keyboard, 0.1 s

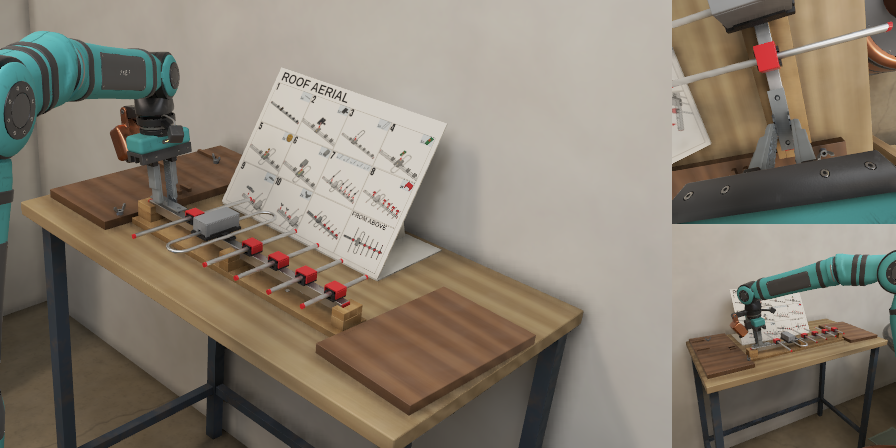R -268 661 1491, 12 99 -8, -68 2 -73, 21. Camera 731, 3 42 91, 100 -8 0

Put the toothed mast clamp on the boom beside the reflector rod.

> f2 x11
